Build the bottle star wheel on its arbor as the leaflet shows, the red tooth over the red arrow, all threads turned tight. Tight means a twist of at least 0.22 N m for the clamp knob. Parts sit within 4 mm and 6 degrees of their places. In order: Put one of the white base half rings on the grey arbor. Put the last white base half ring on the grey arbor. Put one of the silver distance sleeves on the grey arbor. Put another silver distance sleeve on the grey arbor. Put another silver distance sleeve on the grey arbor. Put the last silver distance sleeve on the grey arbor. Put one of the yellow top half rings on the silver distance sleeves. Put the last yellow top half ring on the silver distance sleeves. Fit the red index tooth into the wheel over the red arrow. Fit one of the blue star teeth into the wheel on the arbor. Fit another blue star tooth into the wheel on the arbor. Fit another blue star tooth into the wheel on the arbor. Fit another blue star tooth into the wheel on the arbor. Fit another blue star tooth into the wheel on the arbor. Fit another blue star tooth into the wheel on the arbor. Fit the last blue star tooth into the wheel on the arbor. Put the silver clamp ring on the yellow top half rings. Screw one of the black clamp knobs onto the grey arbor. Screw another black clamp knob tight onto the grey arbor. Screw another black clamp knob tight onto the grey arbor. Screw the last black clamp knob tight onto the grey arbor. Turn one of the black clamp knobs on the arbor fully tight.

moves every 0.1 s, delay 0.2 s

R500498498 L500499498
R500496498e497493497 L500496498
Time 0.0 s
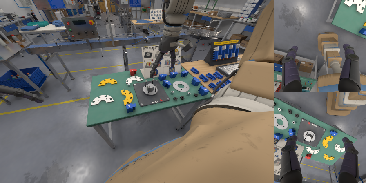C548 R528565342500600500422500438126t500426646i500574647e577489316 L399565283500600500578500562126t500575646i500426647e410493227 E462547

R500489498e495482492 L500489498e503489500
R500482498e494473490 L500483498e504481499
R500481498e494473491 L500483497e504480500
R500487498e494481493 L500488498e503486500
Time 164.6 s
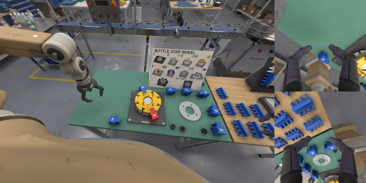C556 R654620281500600500444500417049t500467646i500533646e635532234 L435620319500600500577500563047t500532646i500468646e387530307 E517554

B492506581
B493506578
B493505576
B493505572
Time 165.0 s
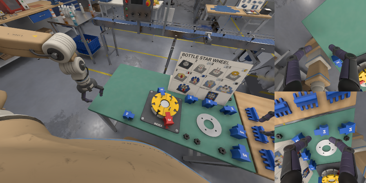C556 R654620281500600500444500417049t500467646i500533646e635532234 L435620319500600500577500563047t500532646i500468646e387530307 E517554

B494504566
B494504562
B495504556
B495504550
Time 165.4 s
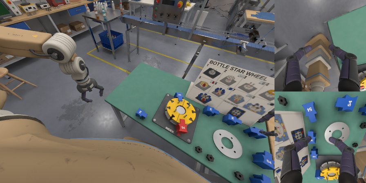C556 R654620281500600500444500417049t500467646i500533646e636532234 L435620319500600500577500563047t500532646i500468646e388530307 E517554

B496503544
B497502538
B497502530
B497502523
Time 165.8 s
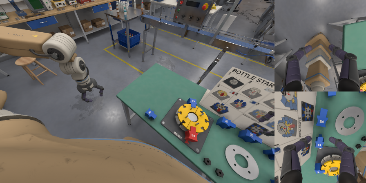C556 R654620281500600500444500417049t500467646i500533646e636532234 L435620319500600500577500563047t500532646i500468646e388530307 E517554

B498501515
B500500508
hold
hold
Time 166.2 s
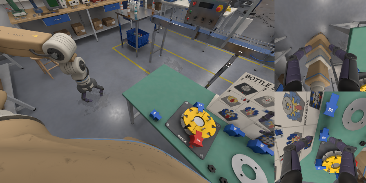C556 R654620281500600500444500417049t500467646i500533646e636532234 L435620319500600500577500563047t500532646i500468646e388530307 E517554

hold
hold
hold
hold
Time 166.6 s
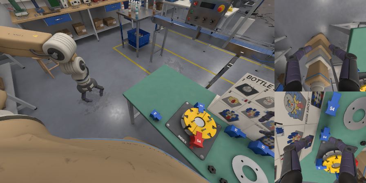C556 R654620281500600500444500417049t500467646i500533646e635532233 L435620319500600500577500563047t500532646i500468646e388530307 E517554

hold
E489500
E464500
E431500
E404500
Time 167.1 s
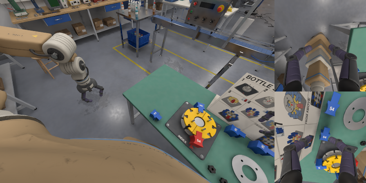C556 R653620282500600500444500417049t500467646i500533646e635532235 L434620318500600500577500564047t500532646i500468646e387530306 E517554

E392500
E401500
E429500
hold
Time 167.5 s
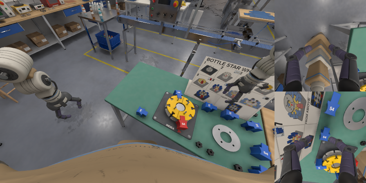C556 R626620332500600500476500403049t500467646i500533646e625532281 L408620291500600500550500586047t500532646i500468646e367530264 E497554

hold
hold
hold
hold
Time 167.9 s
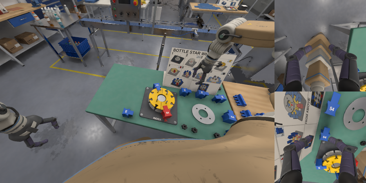C556 R598620359500600500500500400049t500467646i500533646e609532310 L396620267500600500528500596047t500532646i500468646e363530231 E483554

hold
R502500498
R511506493500504500500
R523515487500508500500
R536524481500512500500
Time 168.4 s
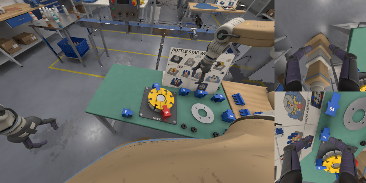C556 R598621359500600500500500400049t500467646i500533646e609532310 L396620267500600500528500596047t500532646i500468646e363530230 E483554

R543529477500514500500
R538525480501513500500
R527517486501509500500
R514508492
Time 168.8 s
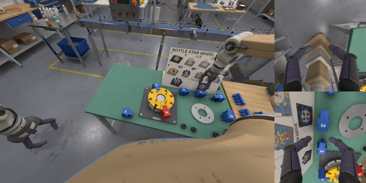C556 R614632352500600499482499402049t500467646i500533646e616537304 L396620267500600500528500596047t500532646i500468646e363530230 E483554

R503501497500502499500
hold
R499498499500500500500
hold
